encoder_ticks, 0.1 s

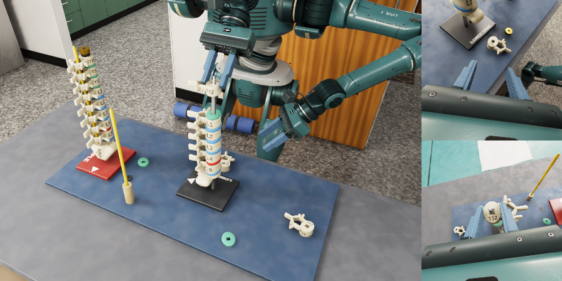R joints 112 -3 -95 88 -115 85 92, 510 112 350, 73 2 -69, 3 -100 0, 31. L joints 92 83 -125 131 -98 21 -19, 357 200 113, 35 -62 -70, -87 -49 0, 55. Torso joints 383. Base. Camera 1103 404 701, -70 -36 -61, -45 89 0
3319,2011,972,3048,741,3020,3092,31,3094,2989,628,3538,936,2283,1832,55,383,0,0,2048

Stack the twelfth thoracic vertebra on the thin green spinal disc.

3280,2007,936,3068,703,3004,3133,22,3094,2989,629,3538,935,2283,1833,55,383,0,0,2048
